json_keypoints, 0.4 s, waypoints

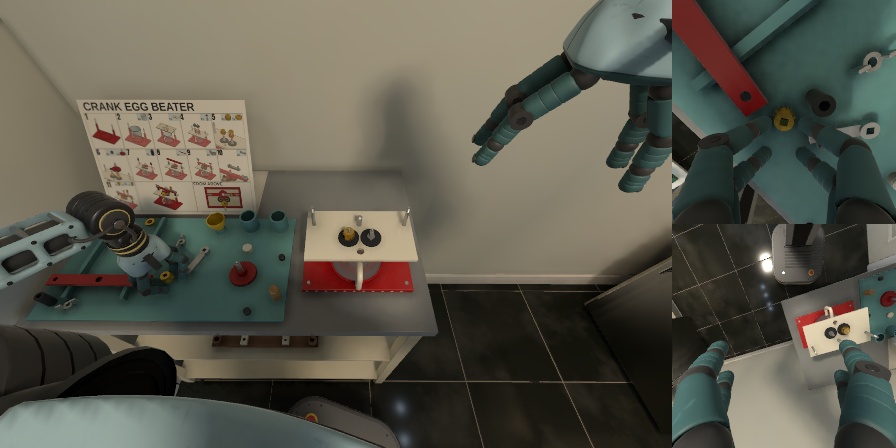R 403 -118 420, 0 0 -100, 0 100 0, 112, tips 19 -66 131, 19 66 131, -19 66 131, -19 -66 131. L 279 477 34, 0 0 -100, 96 -28 0, 27, tips 18 22 130, 19 -20 131, -19 -21 130, -19 21 130. Base. Camera 125 25 585, 60 19 -78, 30 -95 0
{"right": {"points": [403.4, -117.8, 540.3, 403.2, -183.8, 420.4, 403.2, -52.1, 420.1], "thumb": [18.6, -65.9, 131.1], "index": [18.6, 65.7, 131.2], "middle": [-18.6, 65.7, 131.2], "ring": [-18.6, -65.7, 131.2]}, "left": {"points": [278.7, 477.4, 154.3, 300.8, 470.8, 34.2, 256.2, 484.0, 34.3], "thumb": [18.2, 22.3, 130.5], "index": [18.6, -20.5, 131.0], "middle": [-18.6, -21.2, 130.2], "ring": [-18.6, 21.1, 130.3]}, "base": [0.0, 0.0, 0.000]}

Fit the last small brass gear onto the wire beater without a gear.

{"right": {"points": [403.5, -118.6, 540.2, 403.4, -184.6, 420.2, 403.4, -52.9, 420.1]}, "left": {"points": [278.3, 477.0, 146.3, 300.7, 470.7, 26.3, 256.4, 484.1, 26.2], "thumb": [18.2, 21.5, 131.7], "index": [18.6, -21.4, 130.7], "middle": [-18.6, -21.3, 131.1], "ring": [-18.6, 21.3, 131.2]}, "base": [-0.2, 0.0, 0.000]}
